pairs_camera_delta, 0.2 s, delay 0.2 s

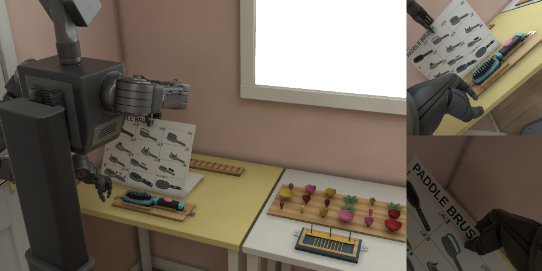R -225 -52 1907, 1 94 34, 26 -33 91, 3, tips 13 27 105, 18 45 106, 3 40 102, -11 38 101, -23 41 91. L -363 230 1672, 4 92 40, -41 38 -83, 7, tips 13 -25 104, 13 -54 105, 5 -37 62, -8 -34 55, -18 -33 50. Base. Camera 1758, -4 -92 -40

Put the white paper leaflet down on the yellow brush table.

R: position x=+0 y=+1 z=+1 rotation rx=+0.6 ry=-0.1 rz=-0.3 grip=+6 thumb thumb_x=-1 thumb_y=-4 thumb_z=-1 index index_x=+0 index_y=+6 index_z=+0 middle middle_x=+0 middle_y=+5 middle_z=+0 ring ring_x=+0 ring_y=+6 ring_z=+0 little little_x=+0 little_y=+6 little_z=+0 | L: position x=+0 y=+0 z=+0 rotation rx=+0.1 ry=+0.0 rz=+0.1 grip=+1 thumb thumb_x=+0 thumb_y=+0 thumb_z=+0 index index_x=-1 index_y=+0 index_z=+0 ring ring_x=+0 ring_y=+0 ring_z=-1 little little_x=+0 little_y=+0 little_z=-1 | base forward=+0 left=+0 turn_left=+0.0
